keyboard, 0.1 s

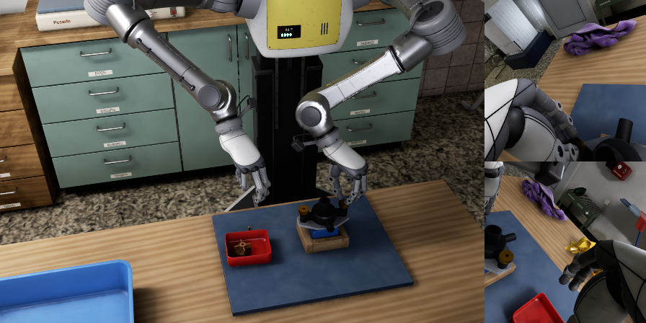R -6 862 1060, 0 100 0, 51 0 -86, 59, tips 12 13 134, 26 88 135, 7 89 135, -11 43 71. L 225 916 1081, -1 100 0, -85 -1 52, 7, tips 17 -39 134, 26 -62 136, 7 -62 136, -11 -43 71. Base. Camera 1061, -2 59 80, 100 3 0

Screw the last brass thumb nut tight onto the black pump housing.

L> f4 w1 e1
